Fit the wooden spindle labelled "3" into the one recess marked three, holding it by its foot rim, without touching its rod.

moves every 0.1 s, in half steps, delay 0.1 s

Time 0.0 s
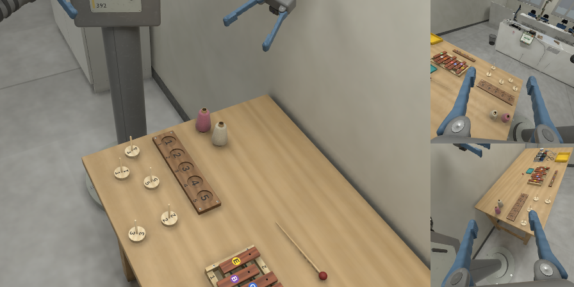C548 R420680545577556470460506409124e319704536 L531676509438542434425491565124e503616587

hold
L495506487
L486516467
L473532439
L459546416
L450556398501498498500
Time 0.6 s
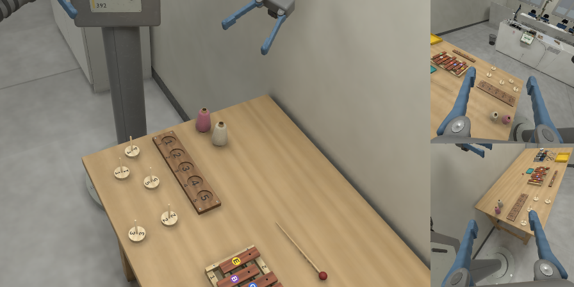C548 R420680545577556470460506409124e319704536 L529679504438542434425491565124e501619581

L443564388501496498500
L439568387503494499500
L437570386503494497500
L434572389503494497500
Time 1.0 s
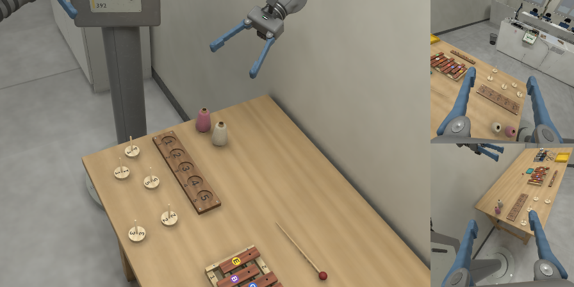C548 R420680545577556470460506409124e319703536 L520689487439544434424490564124e493628568

L431574390502492496500
L430578393502490496500
L429580395504490495500
L427582399505488494500
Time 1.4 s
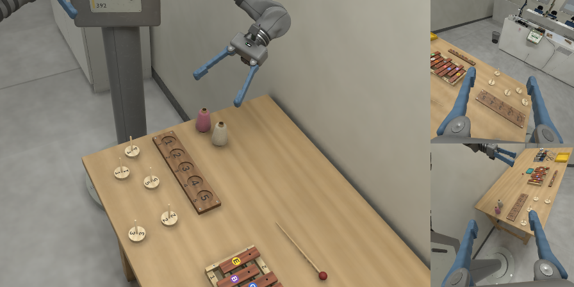C548 R420680545577556470460506409124e319703536 L510700470442546433422491561124e483639557

L426582401505488494490
L424584406505486494500
L423586408505486494479
L421590412506484492500
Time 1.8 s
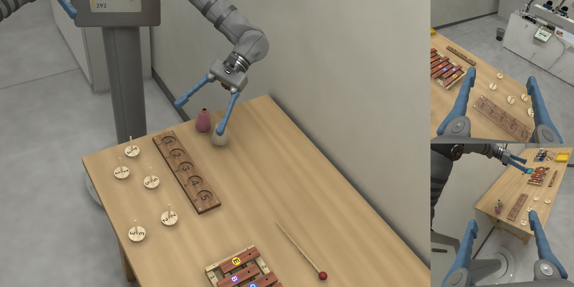C548 R420680545577556470460506409124e319703536 L498713454447550431418491557122e473652550

L420592415508484493480e440568477
L418596419509482491500e458552485
L418596423509482491489e472542489
L421600427509480489500e479540488
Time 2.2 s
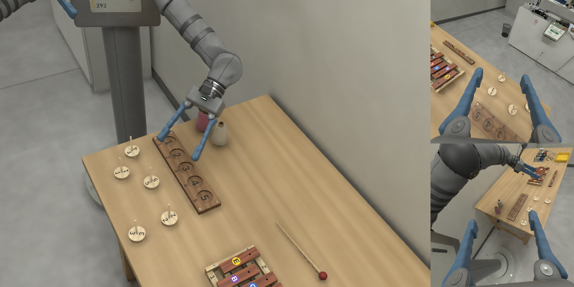C548 R420680545577556470460506409124e319703536 L486728441455556430414492550088e466661547

L423600428509480489490e480548486
L424604430509478489500e478560486
L425604433510478487500e479574484
L430604437510478487500e481584483
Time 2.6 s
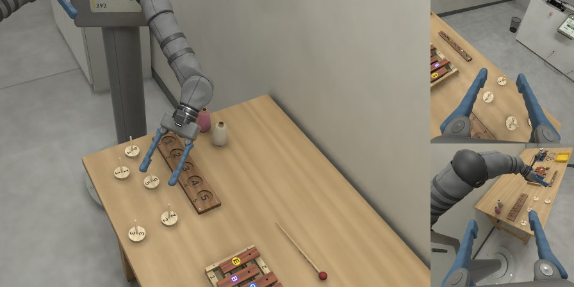C548 R420680545577556470460506409124e319703536 L473744430465562430409494541072e463670544

L438602439510478487500e488594483
L448590446509480489500e496598485
L459576455507482490500e501594487
L473552468e501574492
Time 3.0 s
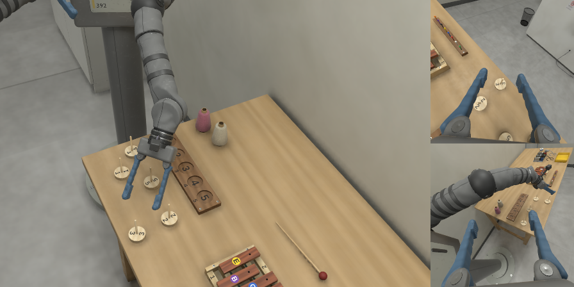C548 R420680545577556470460506409124e319703536 L464759421476568431405498530072e462685542

L485530480502492496500e502544496
hold
hold
hold
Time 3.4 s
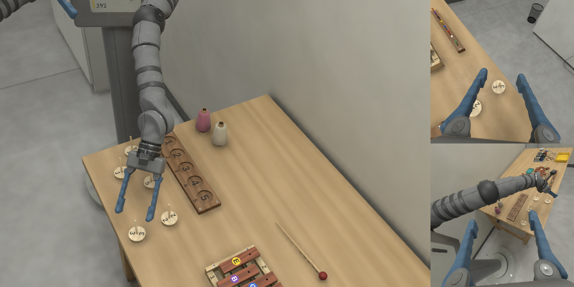C548 R420680545577556470460506409124e319704536 L461765418481570431403500526072e462691541

hold
L500502500
L500520500
L500540500e500534500
L502568501e505558498
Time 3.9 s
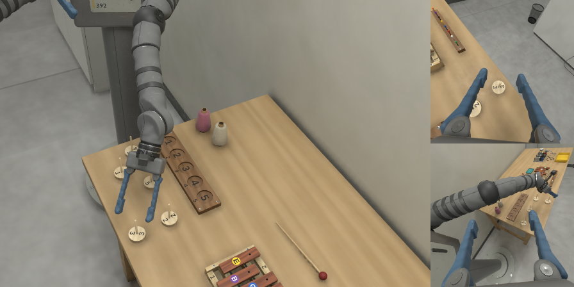C548 R420680545577556470460506409124e319704536 L461766418481570431403500526072e463693541

L500586500e509576500
L499592502
L500590500
L500578500
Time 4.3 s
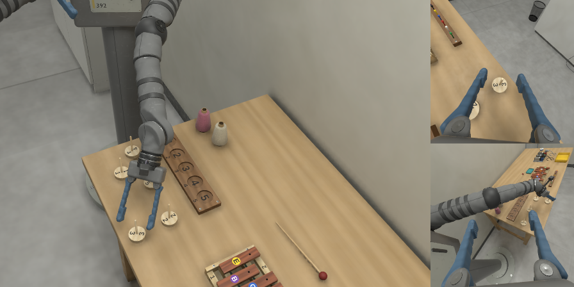C548 R420680545577556470460506409124e319704536 L461778418481570431403500526072e465705541

L500564500
L498546499
L500530500
hold
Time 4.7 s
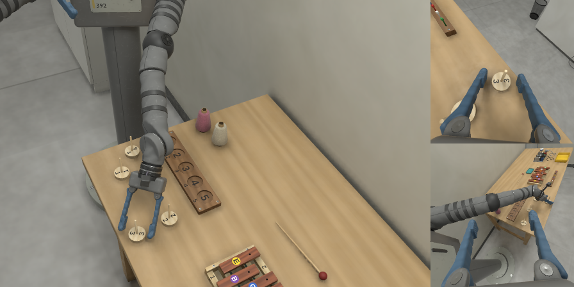C548 R420680545577556470460506409124e319704536 L461788418481570431403500526072e470714541

hold
hold
L500500500500500500474
hold
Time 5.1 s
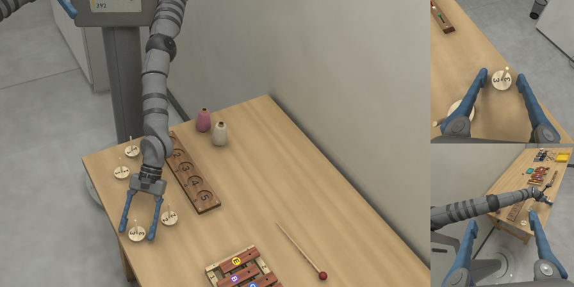C548 R420680545577556470460506409124e319704536 L461789418481570431403500526072e471715542

hold
hold
hold
hold
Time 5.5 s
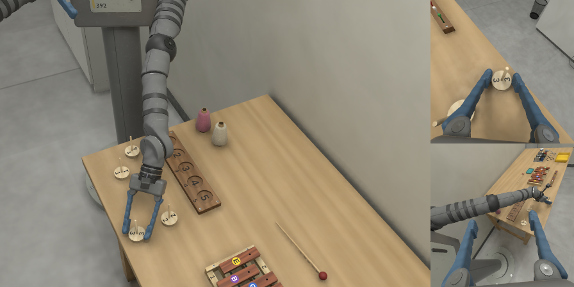C548 R420680545577556470460506409124e319704536 L461789418481570431403500526049e471715542

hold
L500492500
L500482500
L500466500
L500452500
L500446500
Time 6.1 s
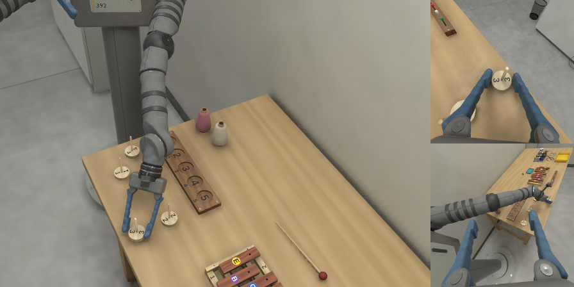C548 R420680545577556470460506409124e319704536 L461785418481570431403500526049e468710541

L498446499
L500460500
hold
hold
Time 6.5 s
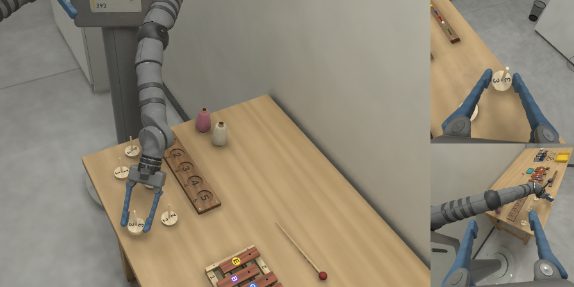C548 R420680545577556470460506409124e319704536 L461778418481570431403500526049e465704541

hold
hold
hold
L505486518498506499500
L509474537500514500500e482420501
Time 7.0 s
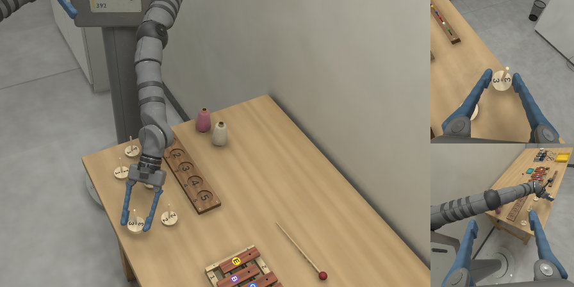C548 R420680545577556470460506409124e319704536 L461778418481570431403500526049e464702541

L517458565500526500500
L519452588500534500500
L525450606500540500500
L530450617500542500500
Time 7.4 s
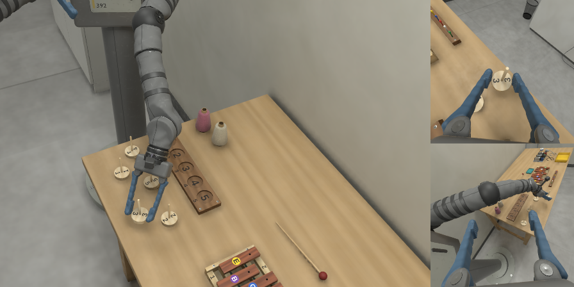C548 R420680545577556470460506409124e319704536 L464772427473569433407500538049e461684542

L540456621502544501500
L548464623502546501500e522430510
L554472623502546501500e535444505
L558480623502544501500e545454503
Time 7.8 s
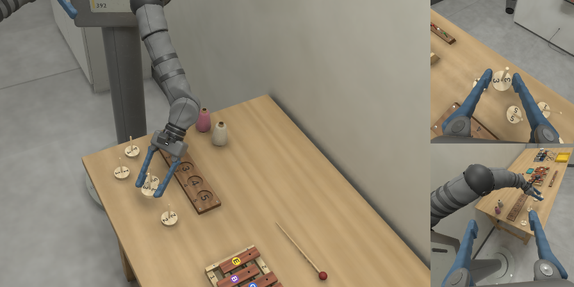C548 R420680545577556470460506409124e319704536 L470765446459569441419501558049e463672544

L565490622504538502500e552460502
L569502619504530502500
L573518614
L575534606
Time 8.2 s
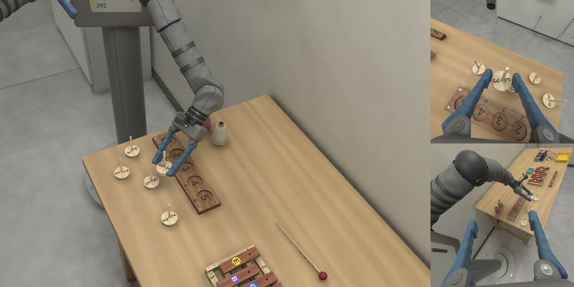C548 R420680545577556470460506409124e319704536 L480764464448569450431501572049e470665544

L568556592
L558574575
L542582552502502501500e537550482
L527578532e517562481
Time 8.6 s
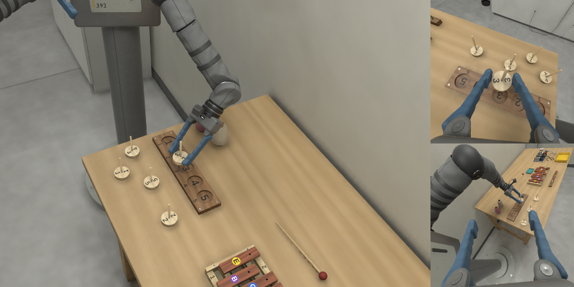C548 R420680545577556470460506409124e319704536 L490772478447569452433500574049e478668543

L515564516e498562484
L506546507e490550489
Le490532493
L500512500
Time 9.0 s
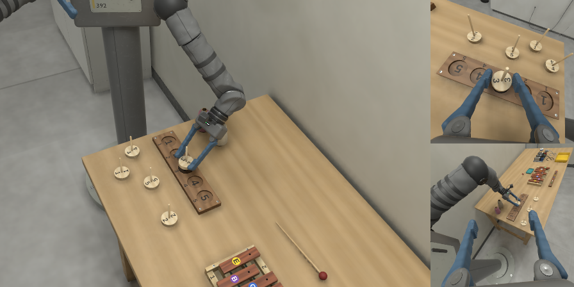C548 R420680545577556470460506409124e319704536 L493782481446569452433500575049e478676540

hold
hold
hold
L500502500501500498500
L501506503505500494500
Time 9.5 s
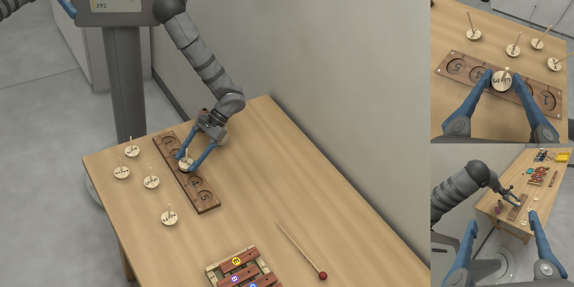C548 R420680545577556470460506409124e319704536 L493783481446570452433500574049e478677540

L500510504509500489500
L500514504509500489500
L498514504
L498512499504500495500
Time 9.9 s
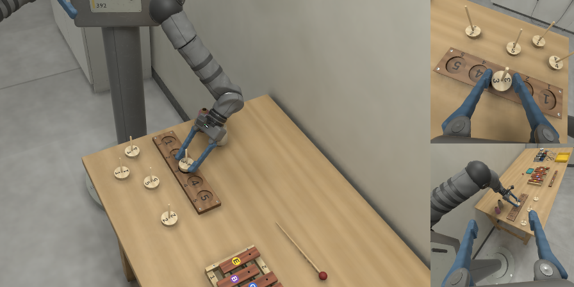C548 R419680545577556470460506409124e319704536 L493784482450574455433500575049e474678541

hold
L497506497499500502500
L498504499496500505500
L500506500492500507500
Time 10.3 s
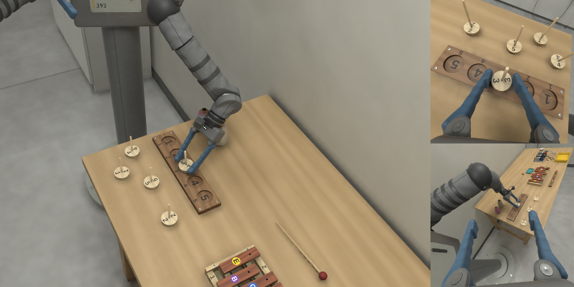C548 R419680545577556470460506409124e319704536 L493786481450575456433500575049e474679540

L502504501491500509500
L501506503492500507500
L501506503495500506500e508516497
L501508503
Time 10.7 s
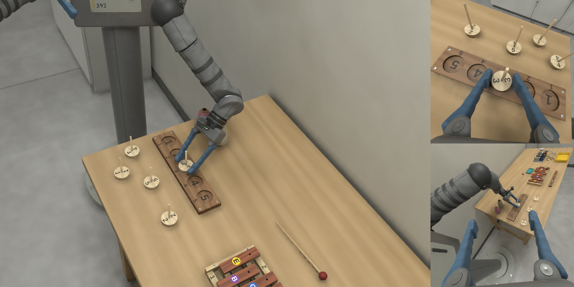C548 R420680545577556470460506409124e319704536 L493786481447570452433500574049e477680540

hold
L500500500e500496500
Le499494502
hold
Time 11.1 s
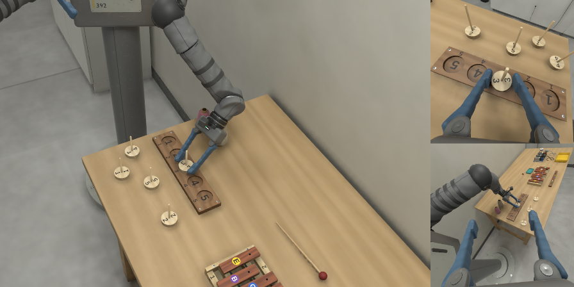C548 R419680545577556470460506409124e319704536 L493786481446569452433500575049e477680540

L500500500501500498500
hold
hold
L498500499500500500523
